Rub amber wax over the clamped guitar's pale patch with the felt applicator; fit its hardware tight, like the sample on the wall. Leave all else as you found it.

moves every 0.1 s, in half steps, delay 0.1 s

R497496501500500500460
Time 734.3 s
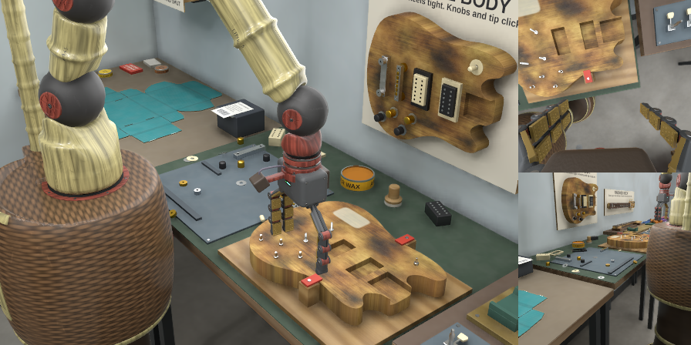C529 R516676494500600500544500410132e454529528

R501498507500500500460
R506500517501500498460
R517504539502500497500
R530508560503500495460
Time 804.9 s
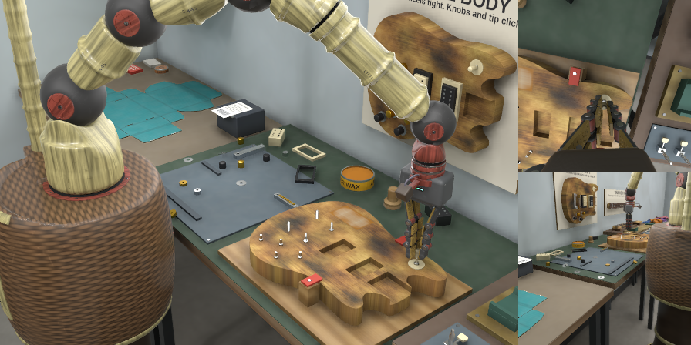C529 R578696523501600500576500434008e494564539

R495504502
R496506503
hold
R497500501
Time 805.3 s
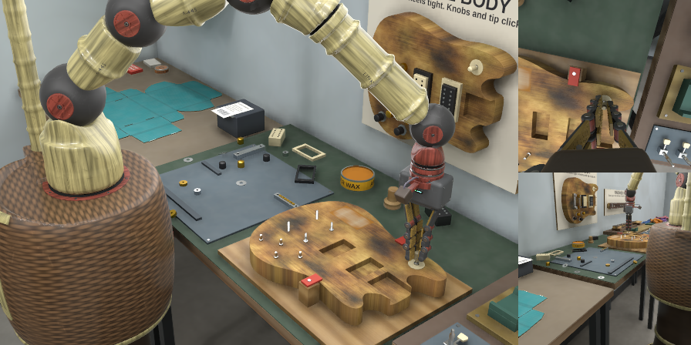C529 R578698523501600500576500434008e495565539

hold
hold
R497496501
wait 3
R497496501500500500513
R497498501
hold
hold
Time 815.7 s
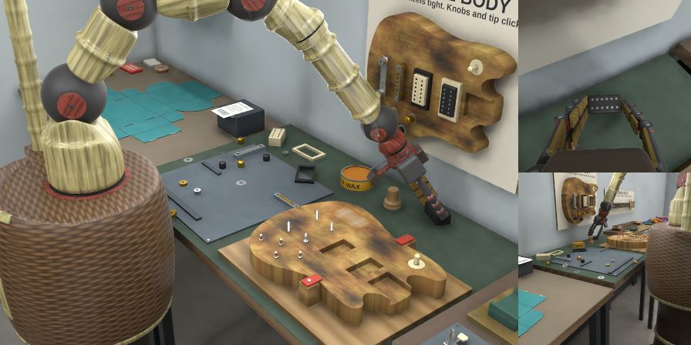C529 R603710589555583511519500402069e492576570

R479474488497496501500
R472468480495488504500
R463456459490472510500
R453448437485454515500
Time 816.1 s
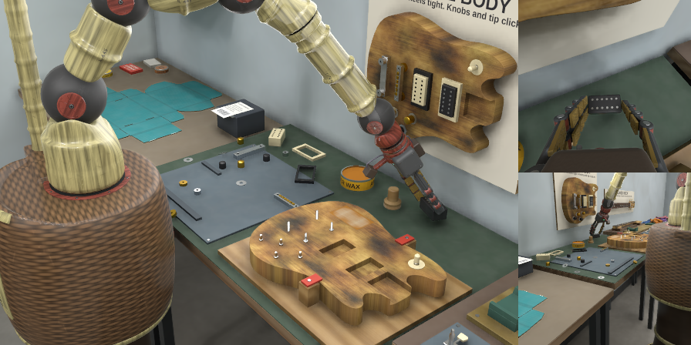C529 R598704586552584512526498403069e488572568

R445440419485438519500e478470442
R437440408483428522500e489470439
R434446401486420522500e499480436
R431458397491416520500
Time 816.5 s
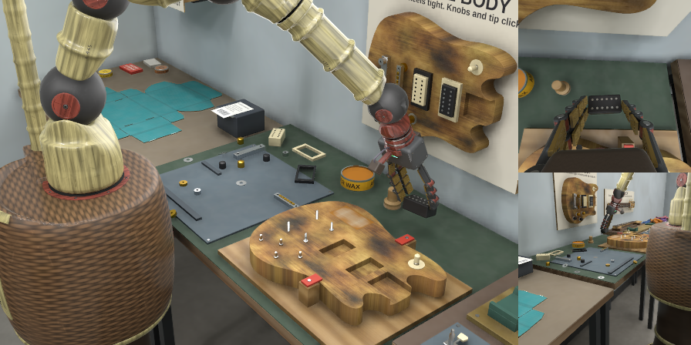C529 R588694571535591521562494422069e481564556

R431464395499412518500
R428472395506410515500
R426478395512412511500
R426486395517412510500
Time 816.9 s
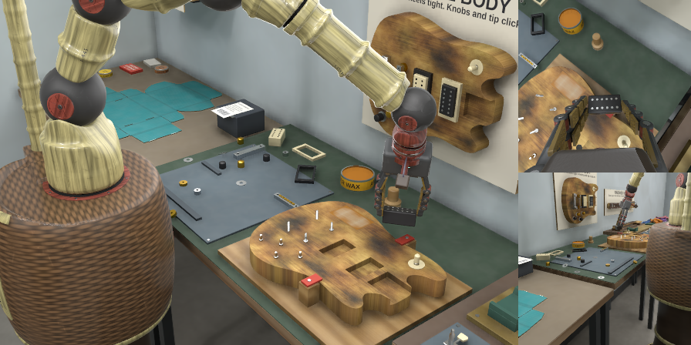C529 R573686549506594533597502476069e481564542

R429502398524416506500
R435520407527424506500
R446534424524440502500
R459536443520456502500
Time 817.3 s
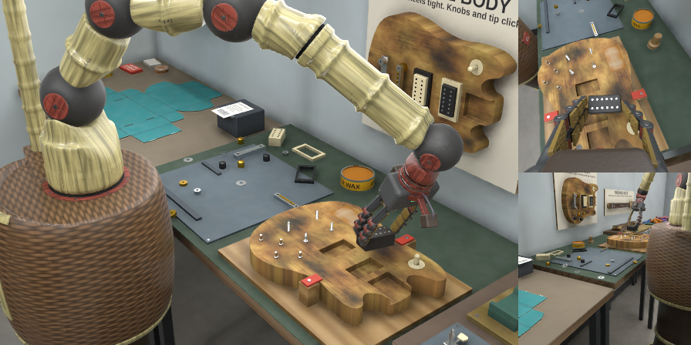C529 R557688525475586544591504542069e487573527

R472528468513472501500
R484516487505486498500
R493504496
R496498500500500500500
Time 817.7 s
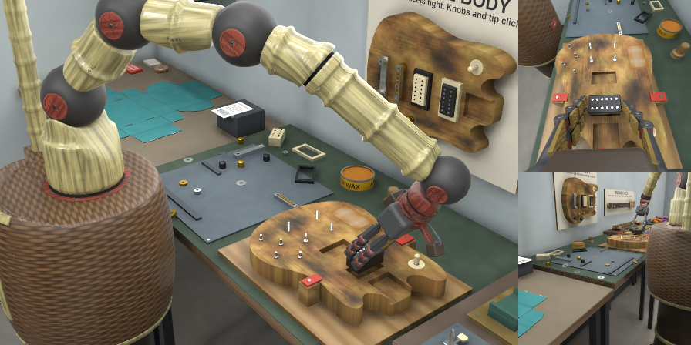C529 R552694519468583546582500558069e490582521

hold
hold
hold
R497496501
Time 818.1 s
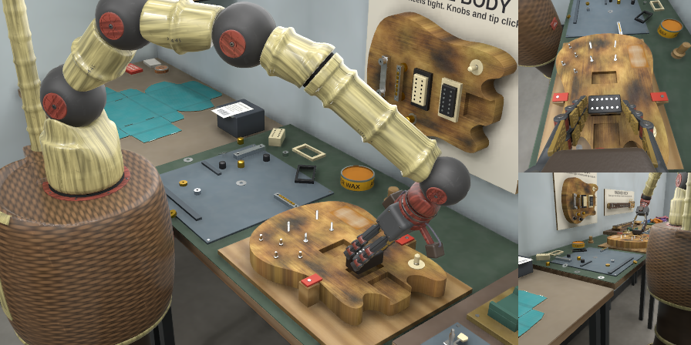C529 R552694519467582546582500557069e491583521

R496496503
R497496505
hold
hold
hold
